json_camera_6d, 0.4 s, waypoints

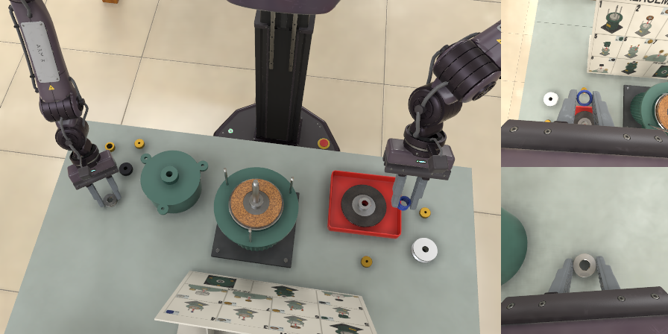R -370 80 1253, 24 77 59, -90 41 -17, 36. L 293 64 912, -6 82 57, -99 -13 8, 23. Base. Camera 1178, -2 -43 -90
{"right": {"position": [-0.370, 0.080, 1.253], "rotation": [0.375, 0.484, -0.791, -0.896, 0.409, -0.174], "gripper": 0.036}, "left": {"position": [0.293, 0.064, 0.912], "rotation": [-0.138, 0.560, -0.817, -0.989, -0.127, 0.080], "gripper": 0.023}, "base": [0.000, 0.000, 0.000]}

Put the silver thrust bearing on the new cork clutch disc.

{"right": {"position": [-0.369, 0.077, 1.244], "rotation": [0.375, 0.485, -0.790, -0.896, 0.410, -0.174], "gripper": 0.023}, "left": {"position": [0.293, 0.065, 0.912], "rotation": [-0.138, 0.560, -0.817, -0.989, -0.127, 0.079], "gripper": 0.010}, "base": [0.000, 0.000, 0.000]}
